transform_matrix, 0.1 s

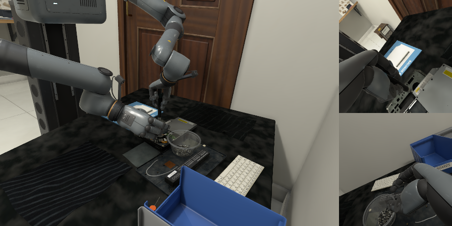R 546 -8 635, 30 81 -50, 94 -34 1, 9, tips 17 29 123, 25 64 125, 6 44 75, -13 40 67. L 413 154 613, 0 -1 -100, 95 -30 0, 8, tips 17 -34 123, 25 -58 124, 6 -59 124, -14 -43 56. Base. Camera 883 -468 960, -50 74 -44, 81 59 7
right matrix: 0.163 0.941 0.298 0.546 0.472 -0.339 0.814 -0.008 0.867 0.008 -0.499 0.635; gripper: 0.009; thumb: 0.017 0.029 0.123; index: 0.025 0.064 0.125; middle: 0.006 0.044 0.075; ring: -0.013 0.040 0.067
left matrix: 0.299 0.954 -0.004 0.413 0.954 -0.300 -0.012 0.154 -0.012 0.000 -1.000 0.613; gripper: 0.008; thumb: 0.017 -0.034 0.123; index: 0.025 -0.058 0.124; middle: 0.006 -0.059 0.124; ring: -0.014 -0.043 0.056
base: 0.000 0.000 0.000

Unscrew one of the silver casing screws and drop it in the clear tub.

right gripper: 0.008; middle: 0.006 0.043 0.075; ring: -0.013 0.041 0.067
left matrix: 0.300 0.954 -0.004 0.413 0.954 -0.300 -0.012 0.154 -0.012 0.000 -1.000 0.613; gripper: 0.000; thumb: 0.022 -0.070 0.105; index: 0.022 -0.038 0.114; middle: 0.006 -0.040 0.113; ring: -0.013 -0.042 0.057
